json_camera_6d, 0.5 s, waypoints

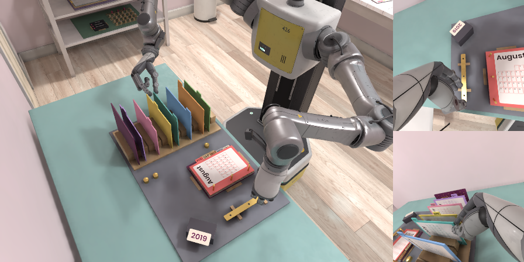R -162 -146 1092, 43 90 -2, -84 40 -36, 0, tips 17 39 134, 17 62 136, 7 47 80, -11 43 71. L 198 155 881, 24 18 95, 35 -93 9, 32, tips 15 -27 134, 25 -75 135, 7 -75 135, -11 -44 71. Base. Camera 853, 1 -67 -75
{"right": {"position": [-0.162, -0.146, 1.092], "rotation": [0.315, -0.177, -0.932, -0.844, 0.397, -0.360], "gripper": 0.000, "thumb": [0.017, 0.039, 0.134], "index": [0.017, 0.062, 0.136], "middle": [0.007, 0.047, 0.080], "ring": [-0.011, 0.043, 0.071]}, "left": {"position": [0.198, 0.155, 0.881], "rotation": [-0.907, -0.309, 0.285, 0.347, -0.934, 0.090], "gripper": 0.032, "thumb": [0.015, -0.027, 0.134], "index": [0.025, -0.075, 0.135], "middle": [0.007, -0.075, 0.135], "ring": [-0.011, -0.044, 0.071]}, "base": [0.000, 0.000, 0.000]}

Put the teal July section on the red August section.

{"right": {"position": [-0.154, -0.133, 1.086], "rotation": [0.315, -0.177, -0.932, -0.844, 0.396, -0.361], "gripper": 0.000, "thumb": [0.016, 0.039, 0.134], "index": [0.017, 0.062, 0.136], "middle": [0.007, 0.047, 0.080], "ring": [-0.011, 0.043, 0.071]}, "left": {"position": [0.198, 0.155, 0.881], "rotation": [-0.907, -0.309, 0.285, 0.347, -0.934, 0.090], "gripper": 0.032, "thumb": [0.014, -0.026, 0.134], "index": [0.025, -0.075, 0.135], "middle": [0.007, -0.075, 0.135], "ring": [-0.011, -0.044, 0.071]}, "base": [0.000, 0.000, 0.000]}
